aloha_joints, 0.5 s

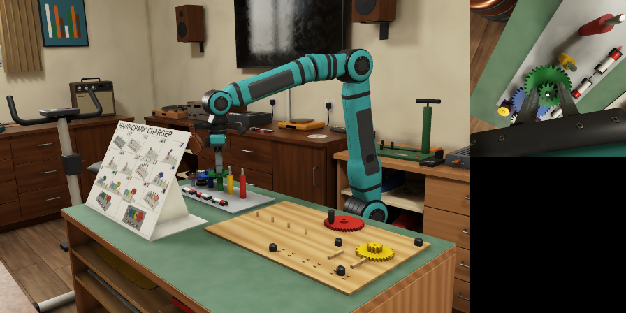R joints 15 3 102 0 74 22, 659 -158 89, 1 0 -100, 60 80 0, 33. Camera 1467 1043 446, -58 -79 -22, -80 60 -4
[0.258, 0.046, 1.784, 0.000, 1.300, 0.386, 0.30]

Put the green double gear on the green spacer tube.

[0.258, 0.048, 1.792, 0.000, 1.289, 0.386, 0.21]
